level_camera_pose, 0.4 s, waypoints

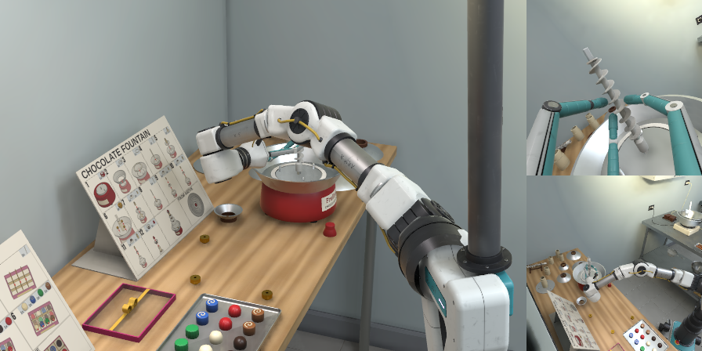R 91 862 2137, 70 1 72, 37 86 -37, 27, tips 0 -19 198, 22 12 200, -15 6 198. Base. Camera 1078, 0 42 91, 100 0 0
R523715784570501572537586463027t500500500i500500500m500500500 B500500500

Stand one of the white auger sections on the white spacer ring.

R522717784570501572536586463012t500506499i489491496m508500498
